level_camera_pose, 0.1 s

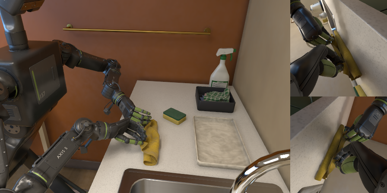R -14 520 639, 88 43 -22, 24 0 97, 0, tips 16 45 122, 22 57 125, 4 55 125, -13 52 122, -28 54 109. L 9 520 772, 91 41 -5, 5 0 100, 0, tips 17 -44 122, 23 -57 126, 5 -53 124, -12 -50 121, -28 -52 109. Base. Camera 1483, 0 46 89, 100 0 0
R497630410588543478524500597000t500500500i500500500m500500500r500500500l500500500 L502630443591541495505500600000t500500500i500500500m500500500r500500500l500500500 B500500500

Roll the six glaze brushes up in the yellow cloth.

R495631410t501502499i499496499l500501500 L501630443591541495505500600000t501484493i498515494m500503499
